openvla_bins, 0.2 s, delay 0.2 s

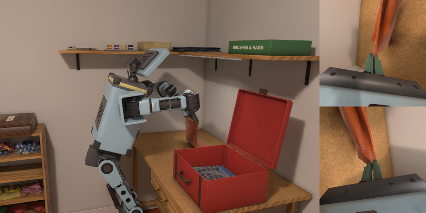R 269 108 2011, 53 79 31, 81 -58 10, 6. L 195 37 2210, 53 79 32, -81 58 -10, 3. Base. Camera 767, 2 -98 -21

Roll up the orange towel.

116 141 128 126 126 136 14 115 142 127 126 126 136 0 128 128 128
